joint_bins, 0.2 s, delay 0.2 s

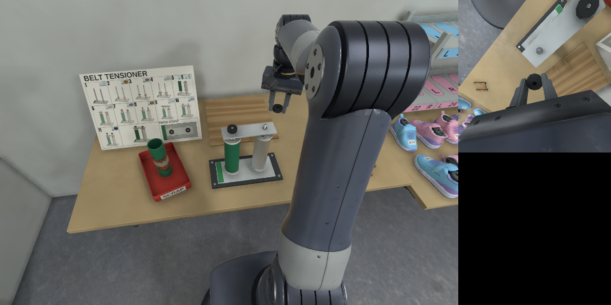R joints 10 30 71 -1 79 -164, 534 -83 278, 0 -1 -100, 43 90 -1, 30. Torso joints 469. Base. Head -8 51. Camera 16 143 729, 62 -9 -78, -14 -99 0

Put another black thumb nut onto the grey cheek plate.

125 126 137 128 121 132 46 128 128 128 128 128 128
